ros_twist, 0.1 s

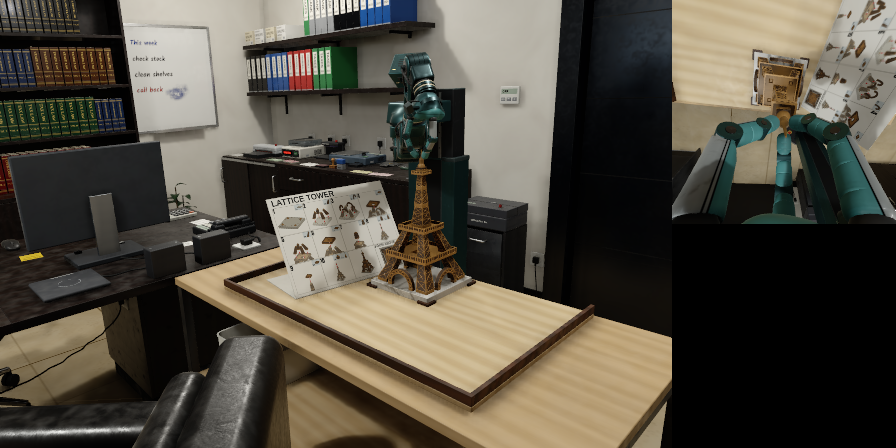R 498 390 402, 7 -6 -100, -39 -92 3, 15, tips 0 -15 153, 14 8 153, -14 8 153. Base. Camera 1635 1259 594, -65 -71 -26, -73 69 -4

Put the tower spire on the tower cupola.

twist: {linear: {x: 0.000, y: 0.001, z: 0.009}, angular: {x: 0.00, y: 0.00, z: 0.00}}
gripper: {position: 0.016}
thumb: {thumb_x: 0.000, thumb_y: 0.000, thumb_z: 0.000}
index: {index_x: 0.000, index_y: 0.000, index_z: 0.000}
middle: {middle_x: 0.000, middle_y: 0.000, middle_z: 0.000}
cmd_vel: {linear: {x: 0.000, y: 0.000}, angular: {z: 0.00}}
